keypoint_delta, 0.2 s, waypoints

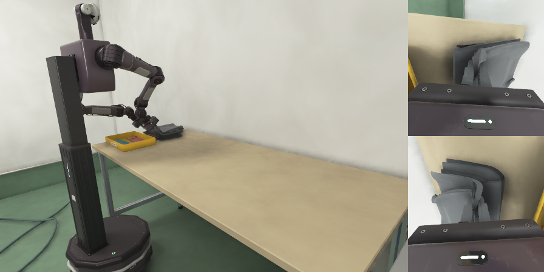R -358 397 1796, 49 77 42, -59 64 -49, 8. L -486 398 1950, 49 77 42, 59 -64 49, 8. Base. Camera 455, -1 24 97, 100 5 0

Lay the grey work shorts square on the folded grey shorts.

R497502498502501498507495503 L497502499500501497505496502 B500500500
